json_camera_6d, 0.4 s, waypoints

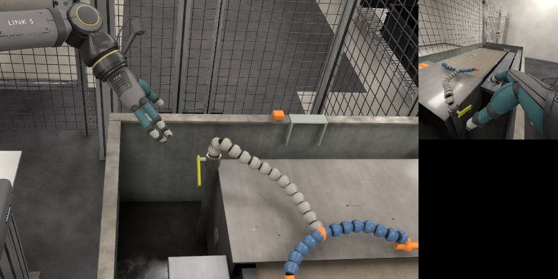R -87 -40 885, 59 54 60, 19 63 -75, 81, tips 13 -11 103, 18 89 104, 3 90 105. Camera 1683, 10 -73 -67
{"arm": {"position": [-0.087, -0.040, 0.885], "rotation": [0.788, -0.553, -0.269, 0.189, 0.634, -0.750], "gripper": 0.081, "thumb": [0.013, -0.011, 0.103], "index": [0.018, 0.089, 0.104], "middle": [0.003, 0.090, 0.105]}}

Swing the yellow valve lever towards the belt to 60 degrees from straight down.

{"done": true}
